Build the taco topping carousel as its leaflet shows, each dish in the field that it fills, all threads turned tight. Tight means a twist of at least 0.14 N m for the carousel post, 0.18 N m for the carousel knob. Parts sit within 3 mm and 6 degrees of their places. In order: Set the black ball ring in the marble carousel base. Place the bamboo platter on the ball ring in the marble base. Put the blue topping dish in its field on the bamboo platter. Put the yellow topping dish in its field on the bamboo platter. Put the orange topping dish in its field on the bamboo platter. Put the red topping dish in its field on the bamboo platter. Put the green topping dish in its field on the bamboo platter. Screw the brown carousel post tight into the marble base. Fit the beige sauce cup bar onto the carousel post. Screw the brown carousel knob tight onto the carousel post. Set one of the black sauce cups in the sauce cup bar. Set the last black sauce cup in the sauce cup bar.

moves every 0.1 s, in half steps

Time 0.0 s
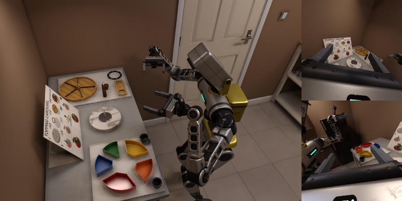C542 R512712550497507400400502503110e560762614 L505684455411508544544502590110e561740392

hold
B498500496
B493500487
B486500474
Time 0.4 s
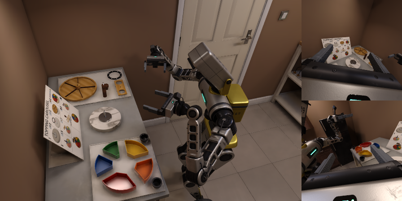C542 R515712553495507400400502505110e563762615 L505684458412508547547501588110e560740393

L502498503 B479501461
B473501450
R502500503 B468502441
B464502434
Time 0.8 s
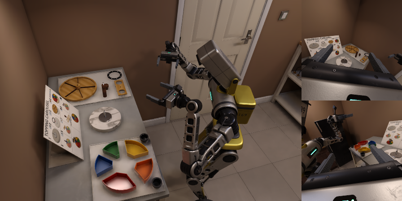C542 R537712569478507403402502522110e591762622 L511684477421508560561502579110e555740402

B462502429
L501500502 B461503427
B461503427
B462503430
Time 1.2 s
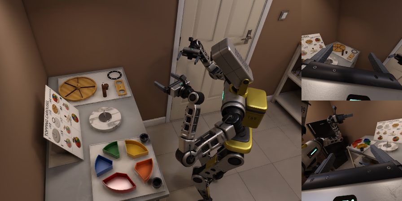C542 R571712583457507410410502543110e635762623 L525684500436507577577502564110e551740417

B465502435
L499500498 B470502442
R499500498 B475501452
B480501463
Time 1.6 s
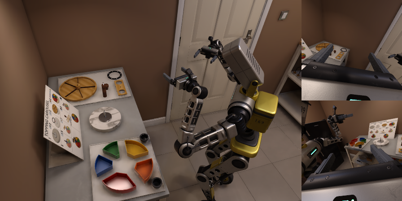C542 R597712589443507418418502558110e669762617 L538684515450507586587502550110e549740429

R497500500 L499500498 B487500475
B494500488
R494502499 L496502498 B502500493
B510500486
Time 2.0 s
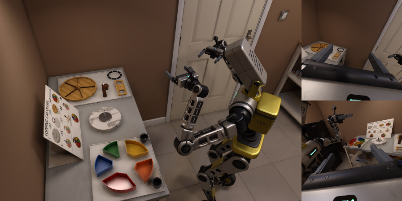C542 R602712590439507421421502561110e678762614 L540684518454507588589502546110e549740433

B518499472
R501500504 L499502506 B525499458
B532499447
B537498439
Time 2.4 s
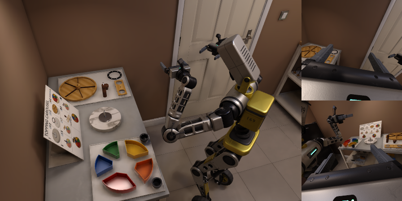C542 R605711604429507430430502572110e683762617 L534684541466507594594502533110e533740452

B541497433
L501500504 B543497429
B544497427
B543497429
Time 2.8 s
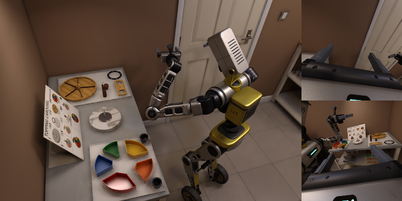C542 R615712625415507448448502585110e693762619 L531684579488508599599502512110e511740492

B540497434
L502498499 B536498441
B531499449
B524499460
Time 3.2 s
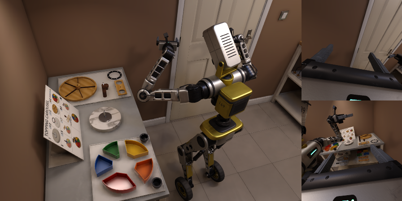C542 R625712639407507463463502593110e702762620 L535684609505508600600502494110e499740529

L499500496 B516499473
B508500487
R498498497 B502500499
B502500508
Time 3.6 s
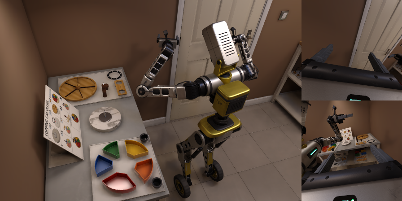C542 R627712642406507466466502594110e704762620 L536684614508507599600502491110e497740539

L499500498 B505500515
R500502503 B508500523
B510501530
L499500498 B513501537
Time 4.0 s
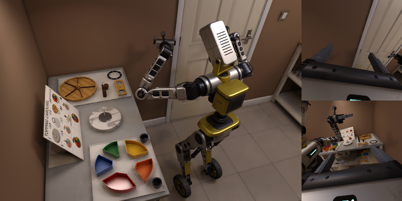C542 R617712645409507459459502591110e697762628 L528684610501507600600502499110e496740533

R497500500 B515501543
L498500501 B517500549
B518501555
L499500498 B520501561
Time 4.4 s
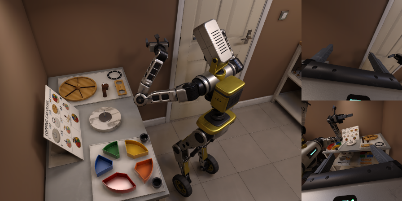C542 R595712649417507445445502583110e678762645 L513684601485508599599502515110e494740520

B522501566
B523501570
B524502573
B525502576
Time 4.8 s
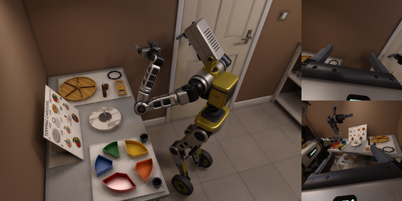C542 R564712649431507428428502569110e647762663 L495684583463507593593502537110e494740501

B526502579
R499500498 B527502580
B527502581
B527502581
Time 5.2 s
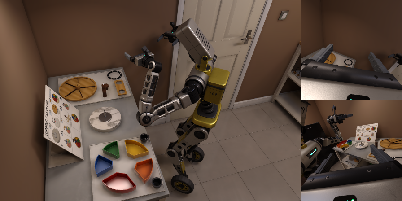C542 R530712641451507413413502549110e608762674 L480684560441508581581502559110e500740480

B527502581
B526502580
B526502578
B525502575
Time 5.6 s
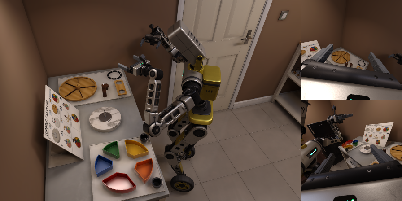C542 R501712624474507404403502526110e567762676 L471684534424507564564502577110e510740461

B524502572
B522501568
B521501564
B519501559
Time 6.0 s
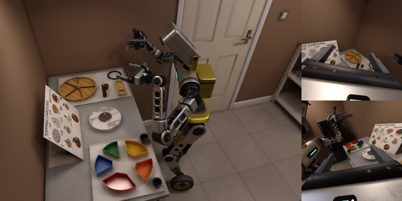C542 R479712606495507400400502505110e532762670 L469684511412507547547502588110e523740447

B518501554
R501500502 B516501547
B514500541
B511500534
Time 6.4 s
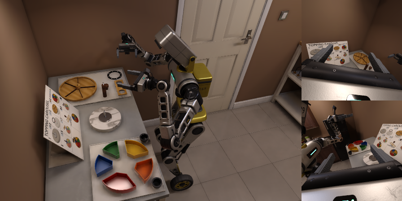C542 R467712591509507401400502491110e509762661 L470684495406508534534502594110e533740440

L500500503 B509500527
B507500520
B504500513
R500500503
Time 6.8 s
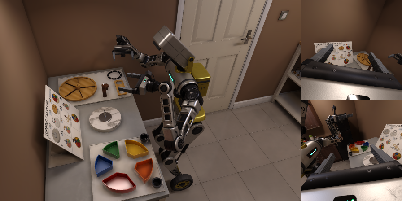C542 R463712584514507401401502486110e500762656 L471684490405508529529502596110e538740437

L501498502
hold
R500500500
hold
hold
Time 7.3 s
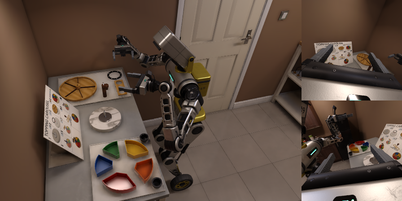C542 R463712585514507401401502486110e500762656 L471684490405508529529502596110e538740437

R496512508503504498497 L498512494500498497495
R491526517508510497488 L495528484500494493480
R486542528512518493500 L491550469499490483500
R481556537515526491493 L488568459499484476486
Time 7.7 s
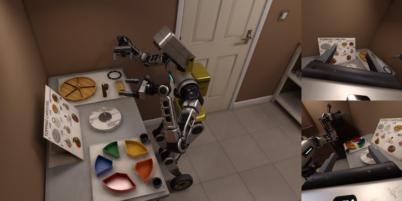C542 R461719590504513401400507497091e505763659 L470692485404516523523499597078e541742436

R478562540519528488500 L487578454498480471500
R479560539520530490493 L487580454500480470486
R479558539520530490500 L489578456498480468500
R479556539521530489493 L491576456498480468487
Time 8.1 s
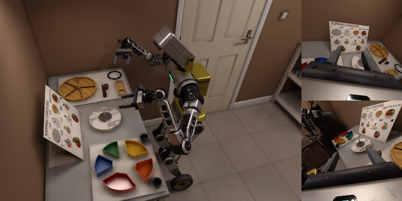C542 R456732599483528406403514522077e516764665 L467710475408538508508497600050e547743434

R481554537521530489500 L491572456498478468500
R482552536521530489494 L491572456498478468484
R481552537520530487500 L493570458498478468500
R481552537519530488493 L492566461498480468487
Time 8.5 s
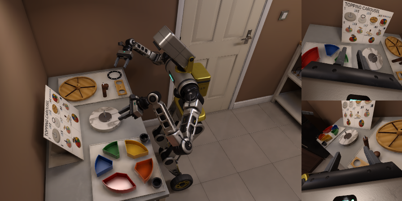C542 R452744607466545417413517546064e524764668 L465726465420560494491498600021e548743433

R484552538520530490500 L494558466499482473500
R484552538521530489494 L497552470499486478500
R485550539520530487500 L495544474500492487500
R485550539519530488493 L494536479
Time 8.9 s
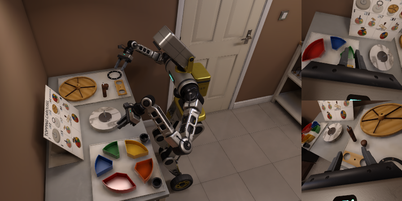C542 R448755616453560435428516567051e530763670 L464737459430570487482500598020e548743434

R483552541520530490500 L497520490
R485554542521530489492
R486554541521530489500
R486552541520530490492
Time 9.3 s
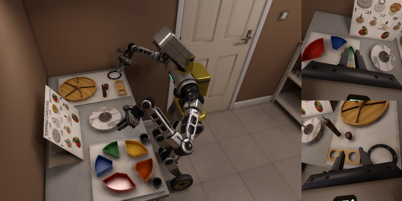C542 R445767625446572457446509584035e533762672 L464738458429570487482500598020e550744433

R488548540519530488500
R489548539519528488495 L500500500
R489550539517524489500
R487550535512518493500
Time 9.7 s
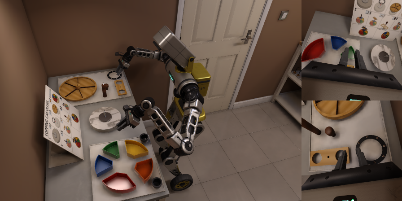C542 R442778634446581478464501593030e533759673 L464738458429570487482500598020e550744433

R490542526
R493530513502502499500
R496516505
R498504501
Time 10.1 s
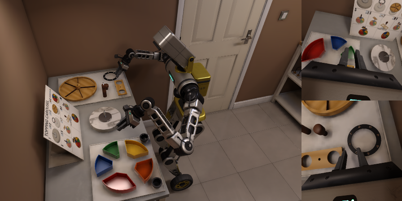C542 R441784636446582481467500594030e534760673 L464738458429570487482500598020e550744433

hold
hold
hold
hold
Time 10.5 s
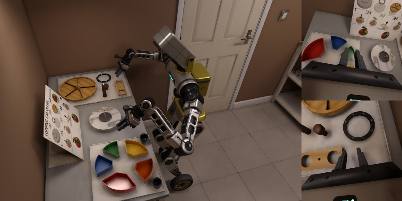C542 R441784636446582481466500594030e534760673 L464738458429570487482500598020e550744433

hold
R491498495500504500500
R480498490500510500500
R463496485500518500500
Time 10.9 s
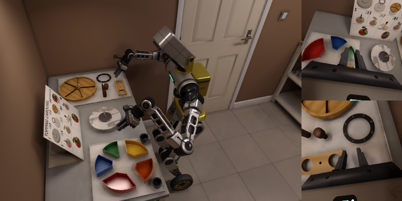C542 R438784635445582483472500596030e532759673 L464738458429570487482500598020e550744433

R454494480500526500500e444492493
R453496481500530500500
R455496481501532502500
R455498481501526502500
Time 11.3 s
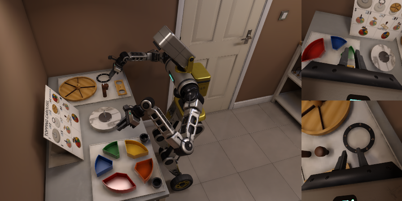C542 R427783630443582497494500600030e518758670 L464738458429570487482500598020e550744433

R456500479498516501500
R465504484500508500500
R480506490
R492506496
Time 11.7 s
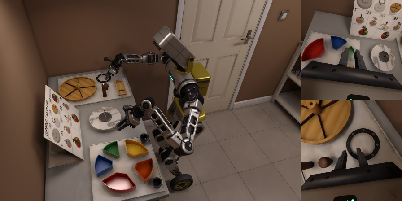C542 R421784627443582500500499600030e510761664 L464738458429570487482500598020e550744433

hold
hold
hold
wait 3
R490498493498498501500
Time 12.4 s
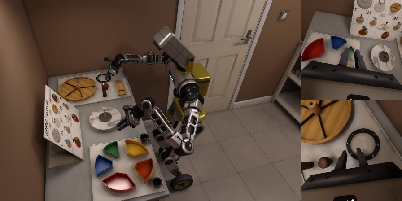C542 R421784627443582500499500600030e510761664 L464738458429570487482500598020e550744433

R480498487498496501500
R477500487499496498500
R479500489500496500500
R488500491
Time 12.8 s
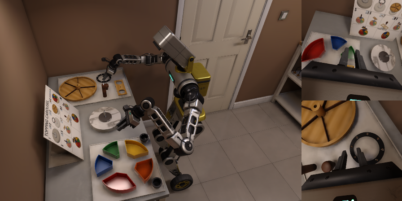C542 R416784625443582498496500600030e506762661 L464738458429570487482500598020e550744433

hold
hold
hold
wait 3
R496516501
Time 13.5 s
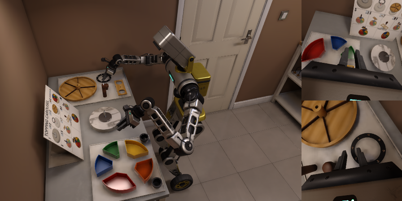C542 R416784624442582497496500600030e506762661 L464738458429570487482500598020e550744433

R490532500
R490536500499500498500
R493530500
R494518499
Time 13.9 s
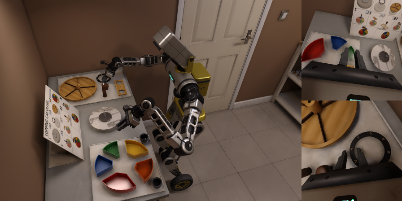C542 R414791624443582497496501600030e506764659 L464738458429570487482500598020e550744433

hold
R500500500
R500500500500500500470
hold
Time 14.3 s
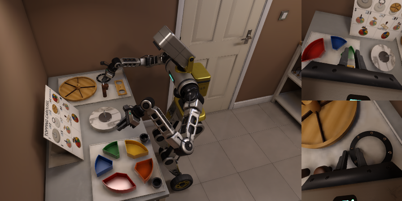C542 R413791624443582497496501600014e506765659 L464738458429570487482500598020e550744433

R500500500
hold
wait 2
R500488500
R500470500500498500500
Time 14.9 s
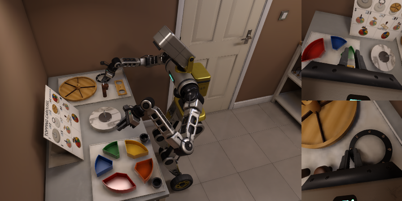C542 R413791624443582497496501600013e506764659 L464738458429570487482500598020e550744433

R502444499500494500500
R502422496500488500500
R501406489500484500500
R504402476500482500500
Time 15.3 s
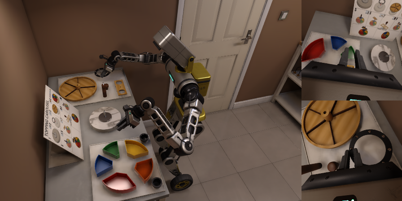C542 R414774623443582492488501599013e502758661 L464738458429570487482500598020e550744433

R511406459497478500500
R516416442497476500500
R519434423497474500500e455490464
R522452407499474498500
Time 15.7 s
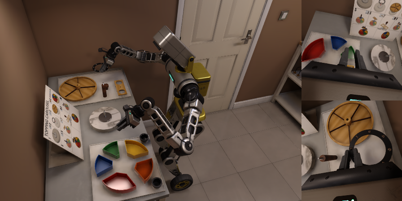C542 R417756611446582481470503595013e493754656 L464738458429570487482500598020e550744433

R524470400499476498500
R526484396497478500500
R528496395497478500500
R528500395497478500500
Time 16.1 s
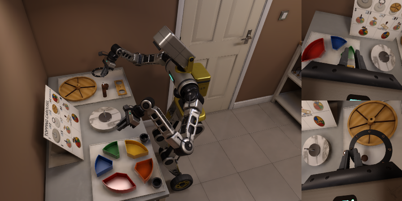C542 R423752588451582471454504589013e485754646 L464738458429570487482500598020e550744433

R528500395497478500500e472512438
R528498395499480498500
R528500395499480498500
R526500396497480500500
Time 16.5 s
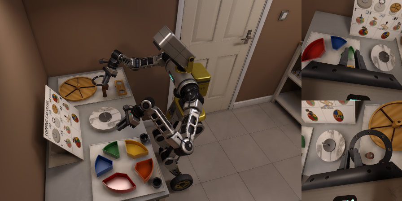C542 R429752564457582463440505580013e479755632 L464738458429570487482500598020e550744433

R526500396497480500500
R529498397499480498500
R529498397499482498500
R529502397497482500500e491498426
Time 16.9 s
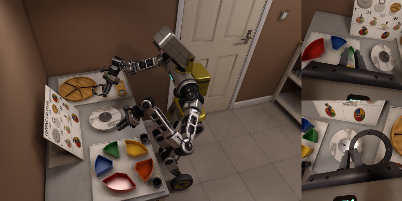C542 R435752541464582456429507570013e474754617 L464738458429570487482500598020e550744433

R527510398497482500500e498502428
R525522402499482498500e503504435
R522548414499486498500
R520572431498492501500
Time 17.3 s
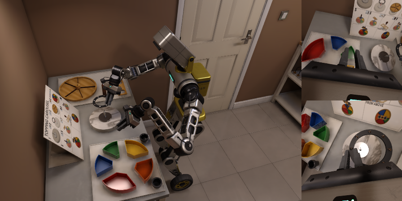C542 R441757520471582451421508560013e475755602 L464738458429570487482500598020e550744433

R513582457498496501500
R505580481
R501562494
R500538500
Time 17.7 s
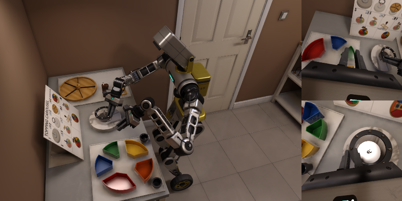C542 R443774513472582450420508559013e479762602 L464738458429570487482500598020e550744433

R500518503
hold
hold
hold
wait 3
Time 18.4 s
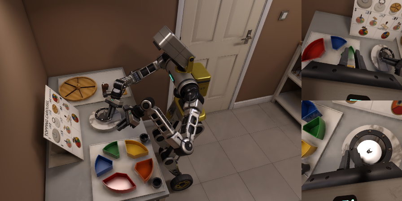C542 R443776513472582450420508559013e480763602 L464738458429570487482500598020e550744433

R502508503500500497500
R505516506502500496500
R505522506
R502524503
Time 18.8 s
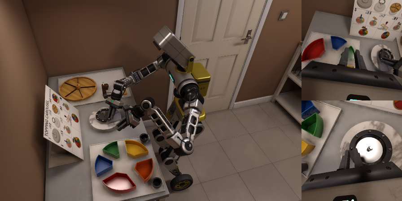C542 R444780515473583451420509559013e480764603 L464738458429570487482500598020e550744433

R500522500
R499516498
hold
hold
